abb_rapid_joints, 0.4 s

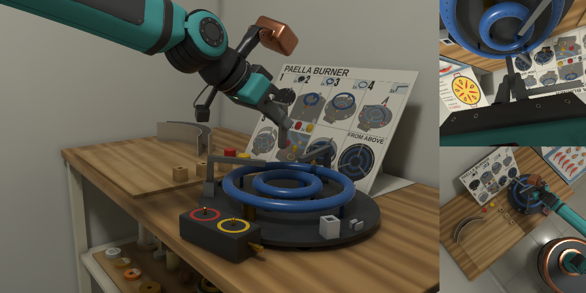R joints -12 -5 113 -22 24 28, 748 116 184, 77 1 -64, -1 100 0, 12. Camera 349 -535 327, 37 89 -25, 92 -39 0
MoveAbsJ [-12.4,-5.2,113.2,-22.1,24.0,27.9], vmax, fine, tool0;
g_MoveTo 11.7;

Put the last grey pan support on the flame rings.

MoveAbsJ [-0.9,-5.9,115.0,-11.2,21.3,14.3], vmax, fine, tool0;
g_MoveTo 0.0;
